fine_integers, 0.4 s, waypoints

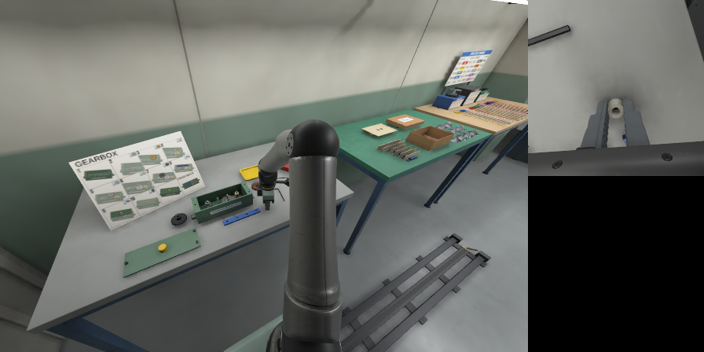R 524 -162 15, 0 0 -100, -92 39 0, 16. Base. Camera 10 112 651, 70 -35 -62, -45 -90 0
52429,-16192,1470,-17389,26144,13,1583,0,0,0

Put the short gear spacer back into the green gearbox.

52901,-15532,8752,-17381,26140,2,29,0,0,0
